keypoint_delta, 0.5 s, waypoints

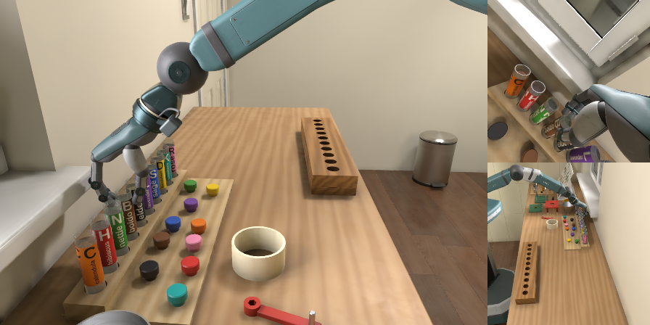R -205 287 538, 0 100 0, -100 0 0, 26, tips 16 26 124, 24 67 125, 6 67 125. Base. Camera 394, -1 39 92, 100 1 0

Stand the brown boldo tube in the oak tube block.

R500502500481500500519500500t500508499i500494500m500495500 B500500500
